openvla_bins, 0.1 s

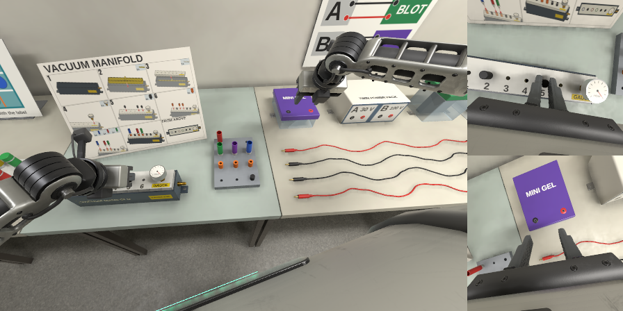R 227 -171 585, 2 15 99, 100 3 -2, 50. L -283 56 500, 0 11 99, 100 -1 0, 13. Base. Head -18 54. Camera 538, 0 -59 -81

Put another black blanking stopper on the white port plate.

128 128 128 128 128 128 115 128 129 129 128 128 128 1 128 128 128 128 128
